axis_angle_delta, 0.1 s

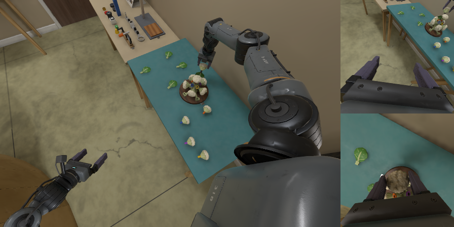R 344 -779 177, 2 -12 -99, -100 -10 0, 60. L 539 41 257, 20 -72 -66, -94 -33 7, 94. Base. Camera 190 -52 919, 21 -36 -91, -87 -50 0

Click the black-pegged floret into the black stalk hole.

right position: 0.3 1.6 -1.6; rotation: -0.91 0.27 0.32 0.8; gripper: 5.0
left position: -0.1 0.0 -0.1; rotation: -0.34 0.87 -0.36 0.1
base: 0.0 0.0 0.0
